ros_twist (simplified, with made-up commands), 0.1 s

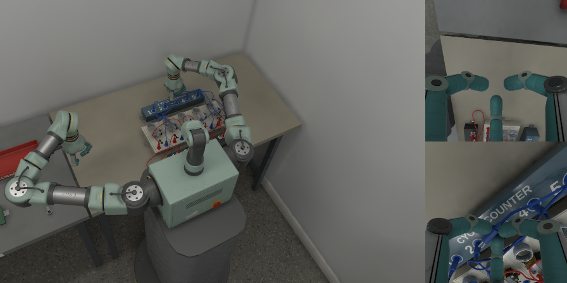R 622 -230 80, 2 -6 -100, -94 -35 1, 9, tips 0 -15 132, 9 7 130, -10 7 130. L 393 328 187, 0 1 -100, 81 58 0, 24, tips 0 20 133, 17 -10 132, -17 -10 133. Base. Camera -524 385 1540, 45 -36 -81, -49 -86 11

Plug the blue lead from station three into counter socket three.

right_twist: {linear: {x: -0.009, y: -0.046, z: 0.015}, angular: {x: -1.14, y: -0.33, z: 0.09}}
right_gripper: {position: 0.000}
right_thumb: {thumb_x: 0.000, thumb_y: 0.000, thumb_z: 0.000}
right_index: {index_x: 0.000, index_y: 0.000, index_z: 0.000}
right_middle: {middle_x: 0.000, middle_y: 0.000, middle_z: 0.000}
left_twist: {linear: {x: 0.000, y: 0.000, z: 0.000}, angular: {x: 0.00, y: 0.00, z: 0.00}}
left_gripper: {position: 0.024}
left_thumb: {thumb_x: 0.000, thumb_y: 0.000, thumb_z: 0.000}
left_index: {index_x: 0.000, index_y: 0.000, index_z: 0.000}
left_middle: {middle_x: 0.000, middle_y: 0.000, middle_z: 0.000}
cmd_vel: {linear: {x: 0.000, y: 0.000}, angular: {z: 0.00}}
